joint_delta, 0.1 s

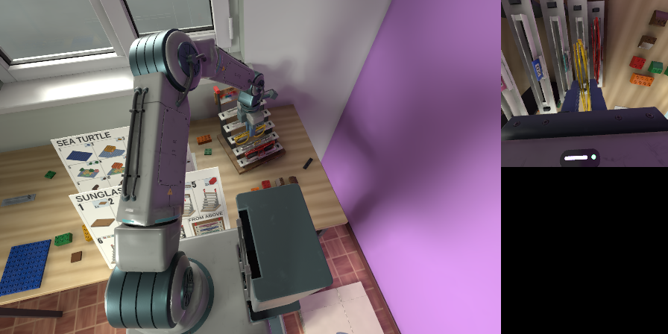R joints 102 55 -24 85 27 46 -155, -216 -520 170, -1 1 -100, -32 95 1, 16. Torso joints 594. Base. Head -102 57. Camera -91 82 869, -11 -53 -84, -98 20 0

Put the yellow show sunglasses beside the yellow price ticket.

R519524505465500507496498 B500500500
